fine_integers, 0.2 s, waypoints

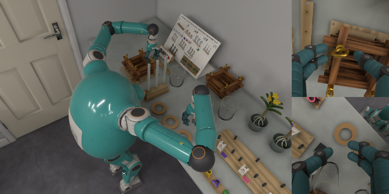R 305 -313 206, -1 -1 -100, -70 71 0, 25, tips 0 -22 146, 12 21 147, -12 20 146. L 440 267 139, 0 0 -100, -98 -18 0, 46, tips 0 32 145, 12 -31 146, -12 -31 146. Base. Camera -232 -705 1178, 34 53 -78, 85 -53 1
30490,-31269,20585,11870,-28983,104,2550,0,-2190,14572,1151,2095,14666,-1151,2044,14624,44001,26748,13933,24066,-20127,-42,4603,0,3239,14533,1152,-3087,14623,-1151,-3061,14636,0,0,0

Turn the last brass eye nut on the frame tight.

30499,-31269,20595,11871,-28984,106,2518,0,-2131,14570,1152,2053,14657,-1151,2055,14619,43814,26668,13943,28183,-13849,-101,4632,0,3178,14493,1152,-3101,14595,-1152,-3049,14631,1,0,0
